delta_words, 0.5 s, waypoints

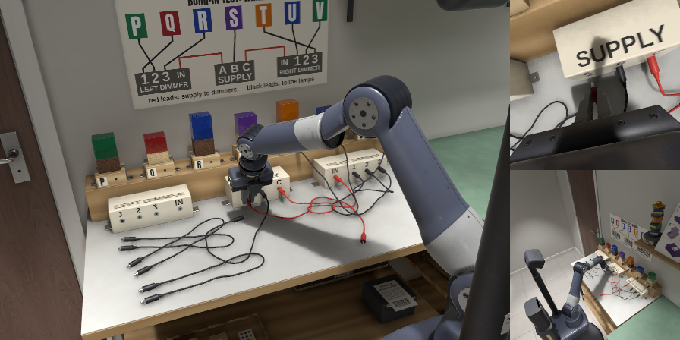R -48 572 1021, -13 91 40, 95 0 32, 11. Base. Camera 621, -2 43 90, 100 5 0

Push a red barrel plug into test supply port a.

R up 2 near 1 close 11 B500500500
